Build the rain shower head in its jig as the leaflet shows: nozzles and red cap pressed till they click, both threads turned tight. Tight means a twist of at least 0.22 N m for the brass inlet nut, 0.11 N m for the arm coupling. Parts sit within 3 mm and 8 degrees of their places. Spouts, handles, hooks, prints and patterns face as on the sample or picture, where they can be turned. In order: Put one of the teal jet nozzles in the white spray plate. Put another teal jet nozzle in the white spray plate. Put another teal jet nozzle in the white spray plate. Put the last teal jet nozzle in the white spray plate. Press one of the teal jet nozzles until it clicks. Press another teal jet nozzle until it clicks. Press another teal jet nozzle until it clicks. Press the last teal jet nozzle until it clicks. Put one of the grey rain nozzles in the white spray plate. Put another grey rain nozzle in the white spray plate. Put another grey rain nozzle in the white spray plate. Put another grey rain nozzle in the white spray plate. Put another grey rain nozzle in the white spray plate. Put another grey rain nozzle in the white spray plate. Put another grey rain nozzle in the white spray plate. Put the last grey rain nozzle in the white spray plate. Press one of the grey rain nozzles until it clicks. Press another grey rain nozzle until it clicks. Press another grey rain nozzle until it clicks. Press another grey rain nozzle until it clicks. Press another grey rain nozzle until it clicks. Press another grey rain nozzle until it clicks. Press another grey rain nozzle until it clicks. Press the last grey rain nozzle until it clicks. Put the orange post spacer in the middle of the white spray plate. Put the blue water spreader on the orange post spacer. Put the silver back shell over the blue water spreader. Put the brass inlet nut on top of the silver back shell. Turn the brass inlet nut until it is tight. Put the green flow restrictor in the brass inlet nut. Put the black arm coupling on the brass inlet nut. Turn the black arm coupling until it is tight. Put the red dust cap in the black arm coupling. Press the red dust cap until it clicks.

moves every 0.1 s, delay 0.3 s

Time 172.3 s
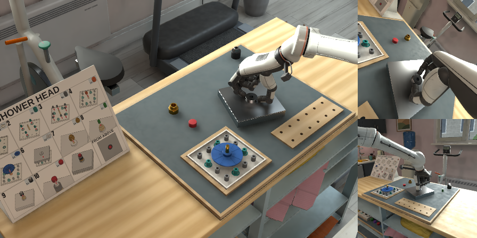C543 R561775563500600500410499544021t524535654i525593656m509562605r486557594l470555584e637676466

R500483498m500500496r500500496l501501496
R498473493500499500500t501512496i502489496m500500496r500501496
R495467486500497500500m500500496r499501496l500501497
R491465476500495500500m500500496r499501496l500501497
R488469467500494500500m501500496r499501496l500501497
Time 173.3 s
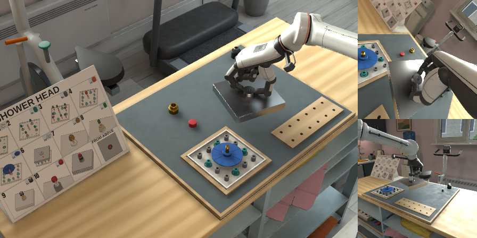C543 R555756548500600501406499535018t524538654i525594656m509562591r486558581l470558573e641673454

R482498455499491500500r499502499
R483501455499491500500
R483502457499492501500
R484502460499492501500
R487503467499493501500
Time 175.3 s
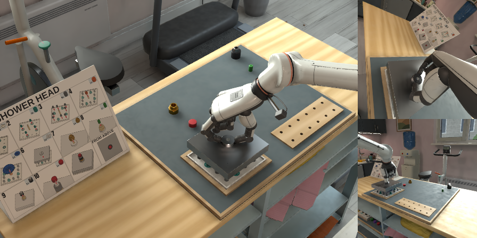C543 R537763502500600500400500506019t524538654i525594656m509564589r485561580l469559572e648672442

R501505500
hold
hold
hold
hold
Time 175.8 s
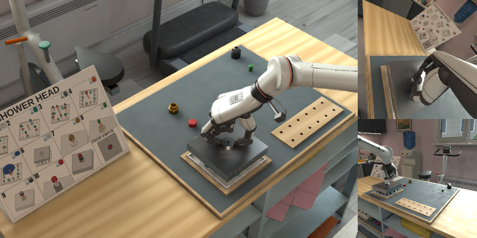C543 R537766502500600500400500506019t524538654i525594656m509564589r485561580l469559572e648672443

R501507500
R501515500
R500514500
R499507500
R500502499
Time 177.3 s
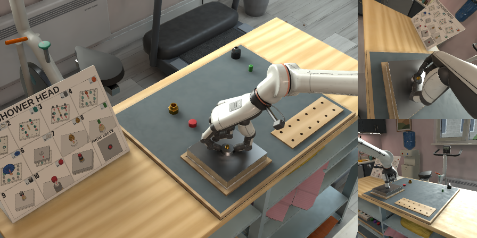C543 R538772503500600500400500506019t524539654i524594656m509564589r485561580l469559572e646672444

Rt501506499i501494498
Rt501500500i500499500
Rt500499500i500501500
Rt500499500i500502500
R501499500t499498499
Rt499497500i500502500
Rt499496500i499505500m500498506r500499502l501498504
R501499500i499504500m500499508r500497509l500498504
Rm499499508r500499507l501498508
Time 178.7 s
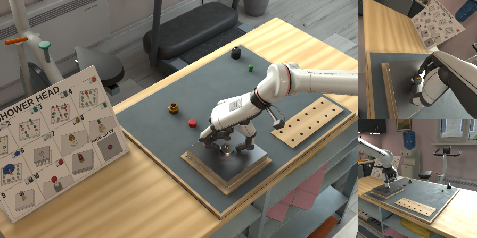C543 R538771502500600500400500506028t523532655i523600657m509562601r486558588l469556581e646672444

R501483500l501500502
R500494500499500500500r500499502l501500501
Rr500499502
hold
hold
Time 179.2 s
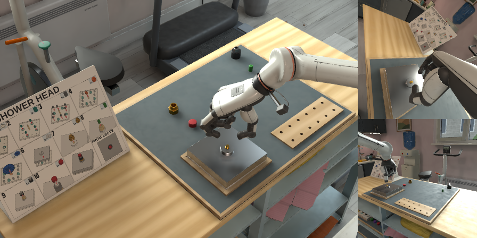C543 R538759502500600500400500506027t523533655i523600657m509562605r486558592l470556584e649672442

R501499500t500497505i500505507m500500506
Rt500484517i501520519m499502529
Rt502466521i506537520m498531558
Rt501459514i509539511m500576562
Rt499470504i508521502m501574540
Rt497486500i505506500m502549514
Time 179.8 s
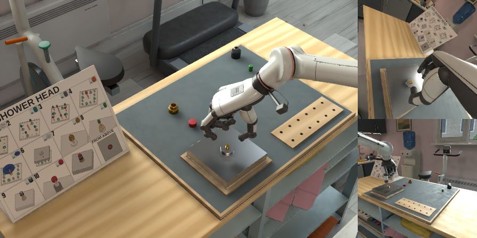C543 R537759502500600500400500506044t524523667i523615672m508561625r486557594l470556584e649672442

Rt497494499i502503499m501523501
Ri501504499
hold
R500499501t500504501i501499500m500498499
R497497506500499500500t500510501i500492500m500491499
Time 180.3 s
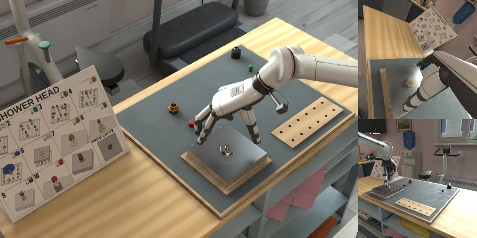C543 R537759502500600500400500506136t521485676i533646678m509645679r486557594l470556584e649672442

R492495513t500515501i500489500m500489499
R485495521500498500500t500513500i500492499m500488500
R479496529500497500500t500511500i500492500m500487501
R475496535500497500500t500512500i500488500m500487501
R473497537500497501500t500514500i500489500m500488500
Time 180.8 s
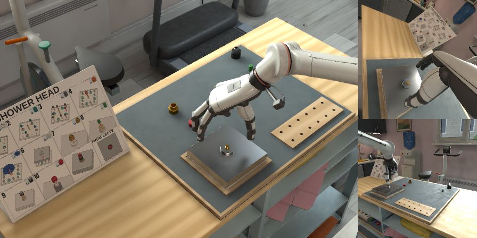C543 R535757506500600500400500505119t522498677i533636678m509639677r486557594l470556584e646672444

R472497539500496501500t500512500i500490500m500488500
R471499540501496501500t500510500i500489500m500488500
R472500539501497501500t500509500i500489500m500488500
R473502538501497501500t500509500i500489500m500488500
R472504539501497501500t500509500i500488500m500487500
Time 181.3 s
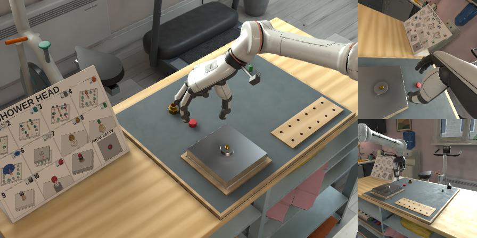C543 R520756525501600499400501497083t522516677i533621678m509619678r486557594l470556584e629676460

R472507538500497501500t500509500i500488500m500488500
R476510533500497501500t500509500i500489500m500494500
R480511528501497502500t500503500i500494500m500496500
R485512521t500503500
R490513514i500498499m500498499
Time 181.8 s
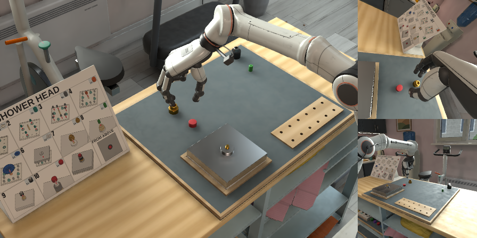C543 R504759546501600499400501491049t522530677i533602678m509599678r486557594l470556584e610690481

R496511506501500501500t500507499i500496499m500496499r500500498l500500498
R500508501t500501500i500499500m501500500r500500501l500499500
R501505499t500501500i500501500r500500501l500500501
R501504499m500502500r500500501
hold
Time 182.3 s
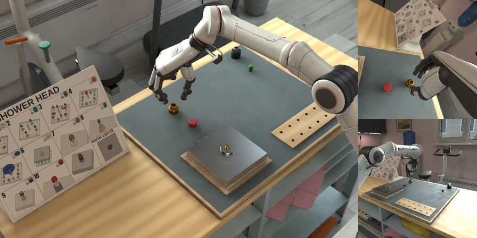C543 R497765555500600500401500488037t522537676i533595677m508595677r486557593l470556583e602702490

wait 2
R501499500
R501500500
R501502500
R500506500
R500514500
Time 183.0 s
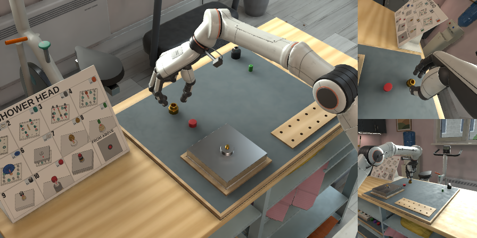C543 R497767554500600500401500488040t521536677i533597678m509597678r486557594l470556585e602702490

R501520500
R502517499
R501510499
hold
R501500500500499500500
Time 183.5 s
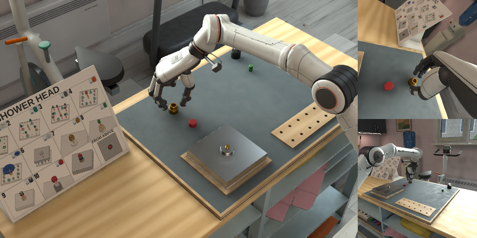C543 R497773555500600500401500488040t521536677i533597678m509597678r486557594l470556585e602702490

hold
hold
R502500499t500503500i500499500m500498500
Rt500505500i500497500m500496500
Rt500505500m500496500
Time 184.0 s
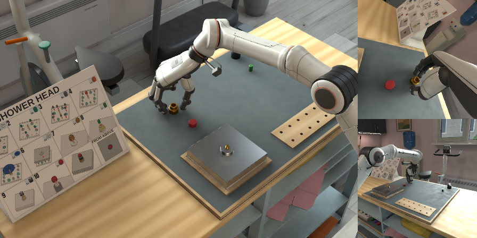C543 R497776555500600500401500488040t521536677i533597678m509597678r486557594l470556585e602703491

R501499500t500504500i500497500m500496500
Rt500504500i500497500m500496500
Rt500504500i500497500m500496500
Rt500499500i500497500m500496500
Rt500502499i501500500m500499500
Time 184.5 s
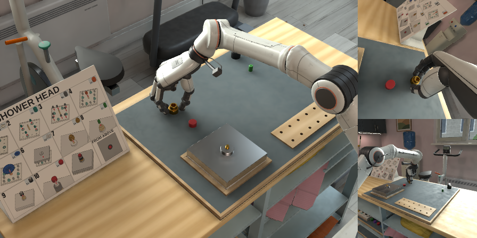C543 R497776555500600500401500488030t522541677i533593678m509592678r486557594l470556585e602702491

Rt500509497i500498499m500497498r500500497l501500497
Rt501515496i499496499m500496498r500500496l501500496
Rt501515496i499494498m500494497r500500496
Rt501513497r500500496l501501496
Rr500500496
R501497500r500501496l501501497
R501491500r500501496l500501497
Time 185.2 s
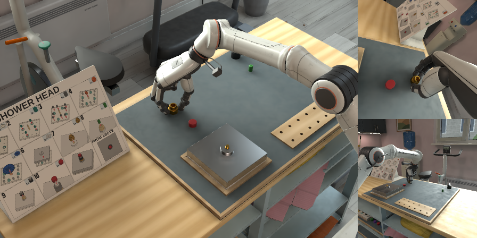C543 R497777555500600500401500488025t522544676i534592678m509590677r486557590l470556581e602703491

R502483499
R506472493r500501496l500501497
R511465487500499500500
R517463478500498500500r500501497l500501497
R523468470500497500500r499502498
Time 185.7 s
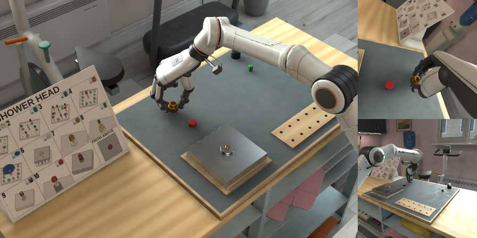C543 R497773555500600500401500488025t522544676i534592677m509590677r486558584l470558576e602702490

R526473465500497500500
R528478463499497499500
R530485461499496499500r500502498
R531490460499496499500
R531495460499496499500
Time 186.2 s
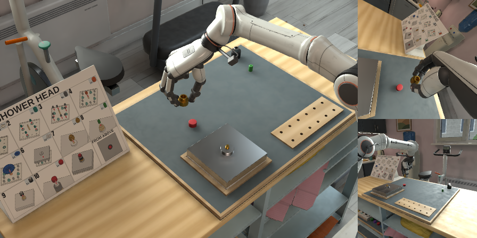C543 R507756542499600501401499484025t522544676i534592677m509590677r486560581l469559573e613688479

R531499459499496499500
R532501458499496499500
R530501460499496499500
R526503465499496499500
R523504470498497499500
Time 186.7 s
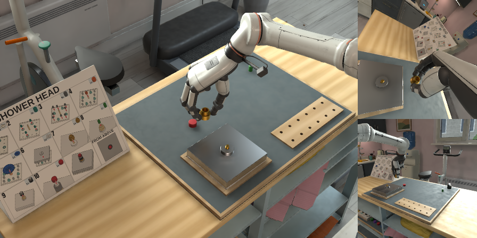C543 R523752520499600501403499477025t522544676i534592677m509590677r486561579l469559572e629676461

R518504478498498498500
R512504486499498499500
R506506493
R502508498
R500506500
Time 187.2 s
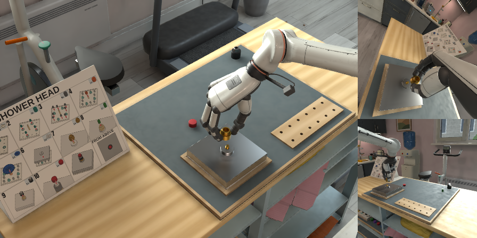C543 R537754503499600501404499472025t522544676i534592677m509590677r486561579l469559572e642673448

R501505500
hold
hold
hold
R501501501
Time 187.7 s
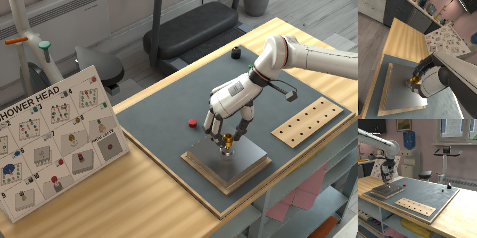C543 R538758501500600500404500471025t522544676i534592677m509590677r486561579l469559572e643673448

R501503501
R501504500
R501504500
R501505500
R501505500
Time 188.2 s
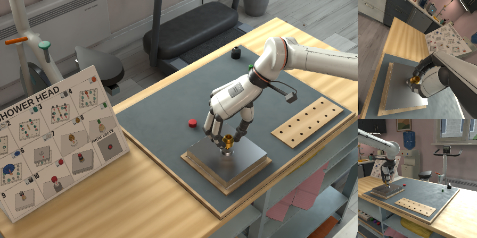C543 R538759502500600500404500471025t522544676i534592677m509590677r486561579l469559572e642673448

hold
hold
hold
R501502500
R501504500500501500500
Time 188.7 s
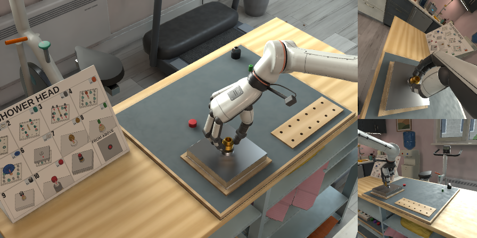C543 R538762502500600500404500471025t522544676i534592677m509590677r486561579l469559572e642673448

R501503500500506500500
R501501499500511500500
R501501499500516500500
R501501500500519500500
R501500500501520500500
R501500500501518500500
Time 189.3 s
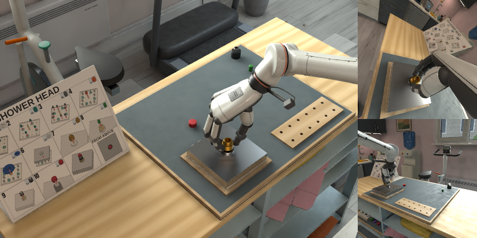C543 R538763502500600500402500480025t521545676i534591677m509590677r486561579l469559572e643673447

R501497500501512500500
R501495500501505500500
R501495500
hold
hold
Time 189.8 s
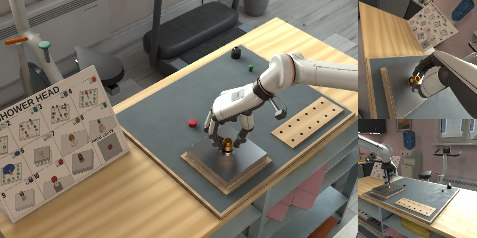C543 R538762502500600499401500511025t521545676i534592677m509590677r486561579l469559572e650672441

Rt503512497
R500497500t502509498i499495499m500495498
R500499500t500503500i500498500m500498500
R501500500t499500500i500501500m500501500
Rt499499500m500502500
R502500500500500501500t500498499i500502499m500502499
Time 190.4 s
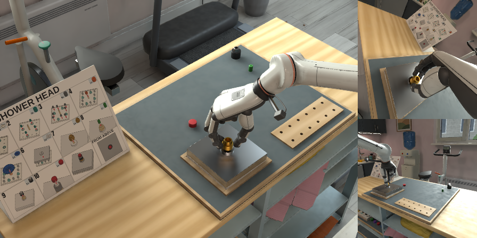C543 R538762502500600500401500512025t522544676i534592677m509590677r486561579l469559572e650672441

R504499500501500508500i500502500m500502500
R504498502501500514500t500493500i500506500m500505500r500499502l500499502
R494498505501500510500t500492501i500506501m500506501l501497504
R483500505m500505500r500497508l501497508
R483501496500500501500i499501500r500498505l500499505
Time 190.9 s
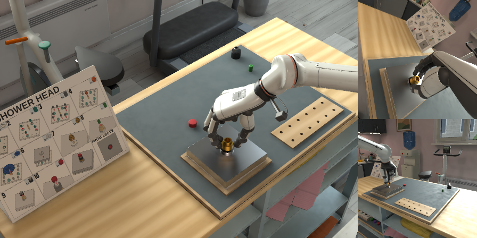C543 R538762502496600500401496512030t521542676i534594677m509593677r486561579l469559572e652672439

R489500486r500496506l500500504
R486499483t503508499r500497505l501500502
R481499485t505512498l501500502
R495499486500498500500t503516498r500500503l501500502
R517499488500495500500t499516497r500501502l500500503
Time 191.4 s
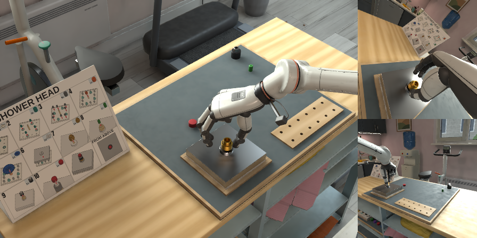C543 R533762501487599501402487512054t518524678i534599678m509599678r486557587l469556580e652672440

R529499507500494501500t499506499r500501502
R524499527500495501500t498498500
R504500526499495500500t498495501r500501501
R486501512499494499500t499495501
R486501495500494499500
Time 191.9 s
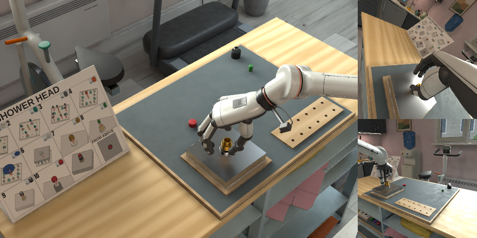C543 R535761496486599501401486507039t523539675i533599678m509599678r486556592l469556584e654673437

R492499483500495500500
R489499479500495500500t502508500
R485500481500495500500t504512499
R499500484500494501500t502516499
R519499492500494501500t499514498
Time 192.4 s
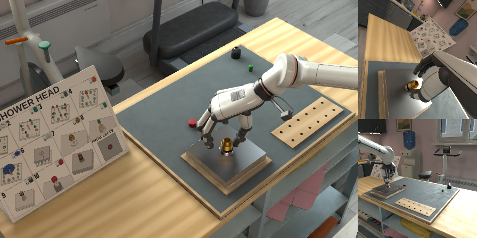C543 R533762500487599499401487496054t518524677i533599678m509599678r486557593l469556584e649672442

R526498513499495501500t499504499
R518499532499495500500t499497500
R499501527499494499500t499495501
R484501508499494499500t499496501
R487500491500494499500
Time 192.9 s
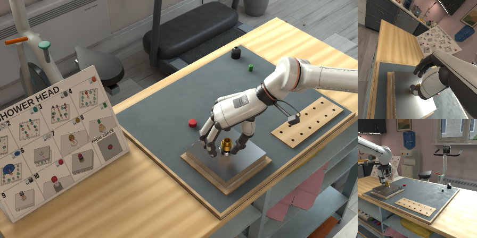C543 R536761496486599499402486486039t523539676i533600678m509599678r486557593l469556584e650672441

R496499482500495500500
R494499477500495501500t502508499
R489499478500495501500t503512498
R502499485t501515498
R519499496t499514498
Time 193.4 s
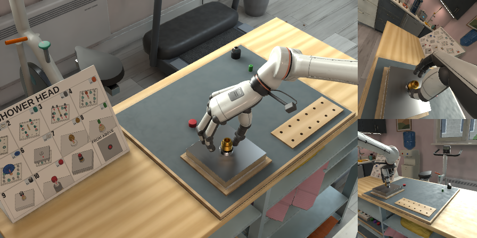C543 R533762499487599496404487476054t519524678i533600678m509599678r486557593l469556584e644673447

R523499517t499504499
R513499535t499497500
R495500527t499495501
R483501507
R488500489
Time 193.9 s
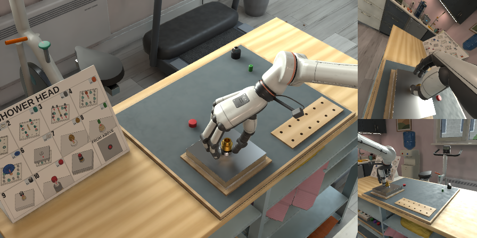C543 R537761496486599497405486471039t522539676i533600678m509599678r486557593l469556584e646672444

R497499481
R493499477t503508499
R488500478t504511499
R501500485t501514498
R520498496t498513498
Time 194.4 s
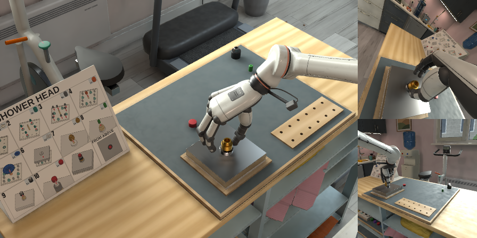C543 R534762499487599496405487471053t518525677i533600678m509599678r486557593l469556584e643673448

R524498517t499504499
R515499535t499498501
R506501528t499495501
R502501510
hold
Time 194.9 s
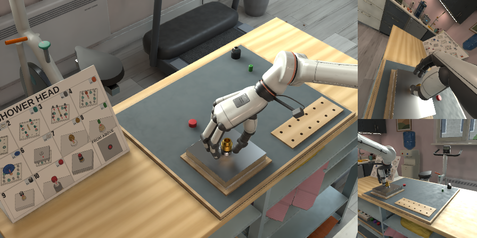C543 R537761496486599497405486472040t522538676i533600678m509599678r486557593l469556584e647672444

hold
R490499498
R482500496
R489501489
R498500482
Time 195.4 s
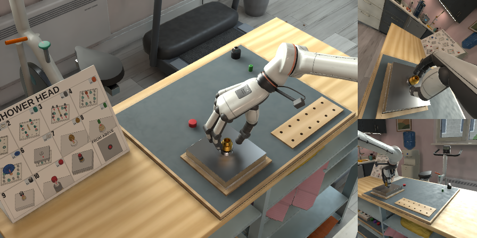C543 R538762503487599496405486472045t521534677i533600678m509599678r486557593l469556584e644673447

R495499479t502506499
R491499480t503509499
R502499487t501511499
R517499498t499510499
R520499519t499502500
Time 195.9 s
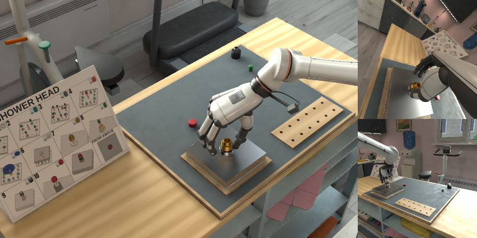C543 R533762496487599496405487471052t521526677i533600678m509599678r486557593l469556584e644673447

R510499533t499498500
R495500524
R485500505
R490500489t500499500
R498499482
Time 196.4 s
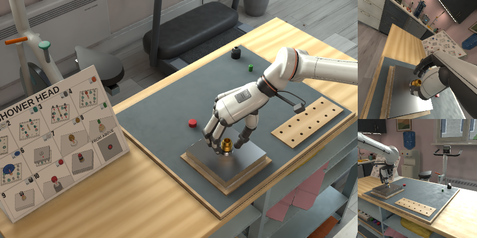C543 R538762500486599496405486472042t522536676i533600678m509599678r486557593l469556584e644672446

R495499478t502506500
R491499480t503509499
R502498487t501511499
R517499498t499510499
R519499518t499503500
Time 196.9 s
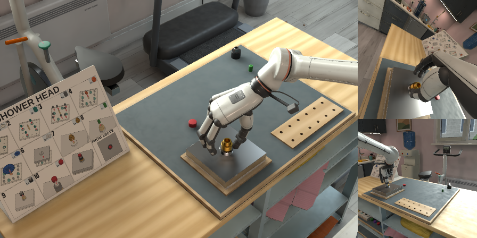C543 R533762496487599496405487472052t521526677i533600678m509599678r486557593l469556584e644673447

R510499533t499498500
R495500524
R485501505
R490500489t500499500
R498499482
